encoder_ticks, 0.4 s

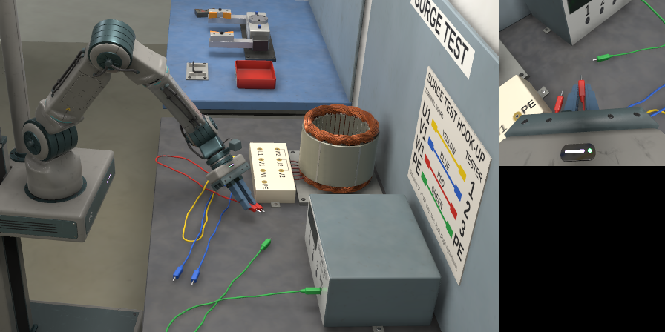R joints 33 33 43 126 67 -45 130, 593 -66 51, 61 -38 -69, -53 -85 0, 12. Torso joints 480. Base. Camera 675 -1637 1115, -5 85 -52, 100 8 5
2425,2420,2535,3484,2815,1532,3531,12,480,0,0,2048

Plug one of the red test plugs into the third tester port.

2610,2417,2496,3395,2608,1828,3403,0,480,0,0,2048
